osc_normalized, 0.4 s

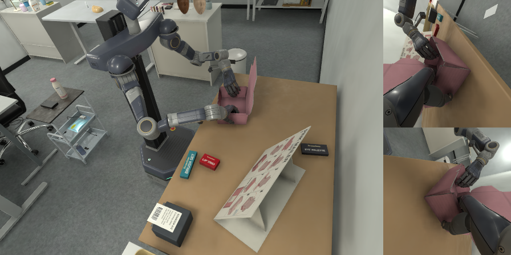R 583 -46 810, 45 23 -86, -40 92 4, 21, tips 15 38 125, 21 77 126, 4 73 125, -13 69 122, -28 65 110. L 503 188 809, 49 9 -86, -26 97 -4, 20, tips 15 -39 125, 21 -77 125, 4 -72 125, -13 -68 121, -29 -63 109. Base. Camera 906 -851 1694, -41 55 -72, 87 48 -13

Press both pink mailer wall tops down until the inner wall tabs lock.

[0.006, -0.017, -0.013, -0.030, -0.007, -0.001, 0.86, 0.007, 0.073, -0.034, 0.000, -0.047, -0.009, 0.000, -0.019, -0.006, 0.003, 0.020, -0.003, -0.001, 0.056, 0.002, -0.008, 0.022, -0.012, 0.037, 0.007, 0.006, 1.00, 0.019, -0.141, -0.066, -0.007, 0.083, -0.012, 0.000, 0.048, -0.012, 0.005, 0.016, -0.002, -0.001, -0.056, 0.003, 0.000, 0.000, 0.000]
